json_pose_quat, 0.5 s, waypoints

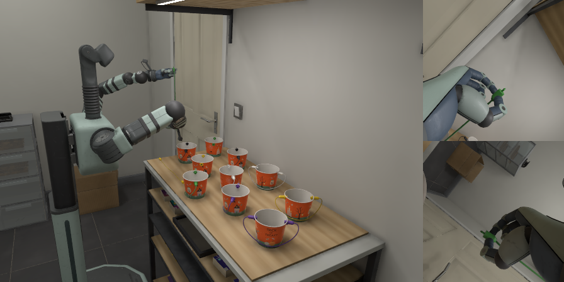R 526 202 179, 74 58 -33, -64 77 -8, 1, tips 15 28 90, 16 46 91, 6 37 53, -9 36 47. L 522 196 498, 33 -93 18, -94 -34 -1, 1, tips 16 -28 90, 17 -47 92, 5 -38 52, -9 -37 46. Base. Camera -135 -1399 677, 46 83 -32, 88 -48 2
{"right": {"position": [0.526, 0.202, 0.179], "rotation": [0.553, -0.299, 0.760, 0.165], "gripper": 0.001, "thumb": [0.015, 0.028, 0.090], "index": [0.016, 0.046, 0.091], "middle": [0.006, 0.037, 0.053], "ring": [-0.009, 0.036, 0.047]}, "left": {"position": [0.522, 0.196, 0.498], "rotation": [0.440, 0.520, -0.371, 0.631], "gripper": 0.001, "thumb": [0.016, -0.028, 0.090], "index": [0.017, -0.047, 0.092], "middle": [0.005, -0.038, 0.052], "ring": [-0.009, -0.037, 0.046]}, "base": [0.000, 0.000, 0.000]}

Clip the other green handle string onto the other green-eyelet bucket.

{"right": {"position": [0.526, 0.200, 0.180], "rotation": [0.554, -0.299, 0.759, 0.165], "gripper": 0.000, "thumb": [0.016, 0.038, 0.085], "index": [0.018, 0.037, 0.086]}, "left": {"position": [0.520, 0.194, 0.499], "thumb": [0.018, -0.039, 0.085], "index": [0.018, -0.036, 0.086], "middle": [0.006, -0.037, 0.053]}, "base": [0.041, 0.051, -0.001]}
